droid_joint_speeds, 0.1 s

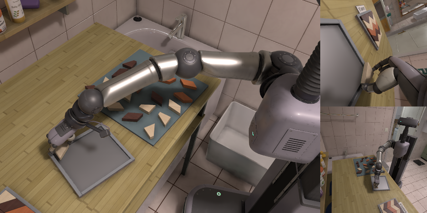R joints 94 -4 66 40 -77 -36 -11, 675 116 844, 24 -14 -96, 62 79 4, 26, tips 12 11 105, 13 62 105, 5 37 53, -9 36 48. Torso joints 686. Base. Camera 350 564 1618, 6 -66 -75, -98 -18 8

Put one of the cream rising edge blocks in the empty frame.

[-0.07, -0.05, -0.03, -0.07, 0.01, 0.05, -0.02, 0.86, 0.000, 0.000, 0.000, 0.000, 0.000, 0.000, 0.000, 0.000, 0.000, 0.000, 0.000, 0.000, 0.000, 0.000, 0.000, 0.00]
